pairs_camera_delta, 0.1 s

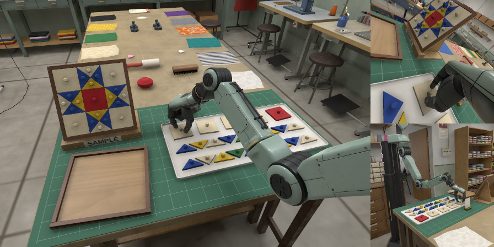R -17 13 864, 0 78 62, -82 -36 45, 13, tips 19 34 149, 21 80 150, 8 52 89, -13 48 80. Base. Camera 583, 0 -78 -63

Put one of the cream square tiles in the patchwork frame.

position x=+0 y=-1 z=+0 rotation rx=+0.1 ry=+0.0 rz=+0.0 grip=-5 thumb thumb_x=+0 thumb_y=+4 thumb_z=+0 index index_x=+0 index_y=-3 index_z=+0 middle middle_x=+0 middle_y=+0 middle_z=+0 ring ring_x=+0 ring_y=+0 ring_z=+0
